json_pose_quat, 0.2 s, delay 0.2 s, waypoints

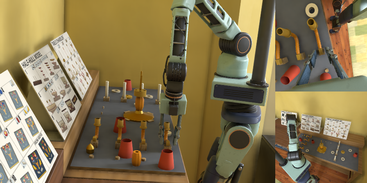R 229 356 861, 5 -15 -99, -96 -27 -1, 38. Base. Camera 8 1759 1418, 24 -94 -26, -96 -26 6
{"arm": {"position": [0.229, 0.356, 0.861], "rotation": [0.045, 0.794, -0.602, 0.064], "gripper": 0.038}, "base": [0.000, 0.000, 0.000]}

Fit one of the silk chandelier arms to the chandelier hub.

{"arm": {"rotation": [0.048, 0.794, -0.602, 0.065], "gripper": 0.007}, "base": [-0.001, 0.000, 0.000]}
